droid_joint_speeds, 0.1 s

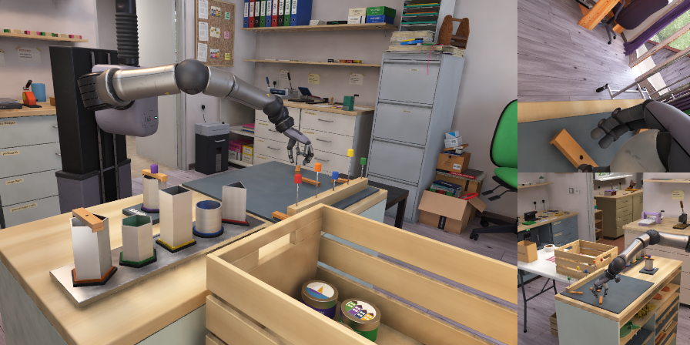R joints 104 0 63 68 -102 -52 69, 601 125 46, 0 0 -100, 99 16 0, 27, tips 13 19 104, 20 59 106, 6 59 105, -8 34 55. Torso joints 736. Base. Camera 810 -1016 340, -28 92 -28, 95 30 5

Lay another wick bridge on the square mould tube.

[-0.09, -0.05, -0.08, -0.04, -0.07, 0.08, 0.08, 0.66, 0.000, 0.000, 0.000, 0.000, 0.000, 0.000, 0.000, 0.000, 0.000, 0.000, 0.000, 0.000, 0.000, 0.000, 0.000, 0.00]
